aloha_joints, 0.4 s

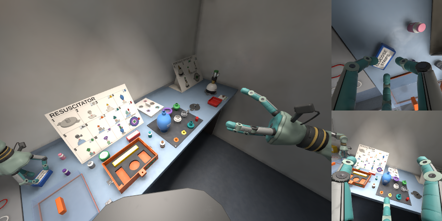R joints -8 49 45 144 -95 66 -104, 360 -266 366, 69 72 -7, 69 -68 -25, 142, tips 0 -82 147, 71 41 147, -71 41 147. L joints 66 77 -80 83 -113 91 -63, 411 542 52, -2 -13 -99, 78 -62 7, 45, tips 0 31 147, 27 -15 146, -26 -15 146. Torso joints 376. Base. Camera 108 -10 616, 77 -10 -63, -12 -99 0
[1.154, 1.350, -1.393, 1.440, -1.968, 1.596, -1.095, 0.32, 0.000, 0.031, 0.147, 0.027, -0.015, 0.146, -0.026, -0.015, 0.146, -0.148, 0.856, 0.785, 2.514, -1.651, 1.144, -1.815, 1.00, 0.000, -0.082, 0.147, 0.071, 0.041, 0.147, -0.071, 0.041, 0.147, 0.376, 0.000, 0.000, 0.000]

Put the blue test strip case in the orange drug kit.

[1.133, 1.337, -1.398, 1.432, -1.963, 1.573, -1.082, 0.53, 0.000, 0.046, 0.147, 0.040, -0.023, 0.146, -0.039, -0.023, 0.146, -0.148, 0.856, 0.784, 2.514, -1.651, 1.144, -1.815, 1.00, 0.000, -0.082, 0.147, 0.071, 0.041, 0.147, -0.071, 0.041, 0.147, 0.376, 0.000, 0.000, -0.001]
